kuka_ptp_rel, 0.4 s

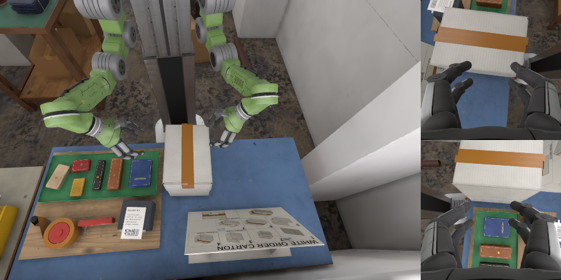R joints 15 -22 92 44 109 -161 75, 474 -161 1058, 2 56 -83, 100 -3 0, 69, tips 19 -43 147, 18 43 146, -18 43 147, -18 -43 147. L joints 10 -19 92 41 104 -156 71, 483 128 1058, -2 -56 -83, -100 3 0, 69, tips 18 43 147, 18 -42 146, -18 -43 147, -18 42 147. Torso joints 766. Base. Camera 844 6 1713, -46 14 -88, 19 98 5

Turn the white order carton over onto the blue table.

R: PTP_REL {A1 0.48, A2 -0.35, A3 0.39, A4 -0.18, A5 0.42, A6 -0.30, A7 -0.18}
R: GRIP(69.6)
L: PTP_REL {A1 -0.30, A2 -0.50, A3 0.35, A4 0.30, A5 -0.06, A6 0.10, A7 0.24}
SET_base({forward 32.2, left 69.7, turn_left -5.74})
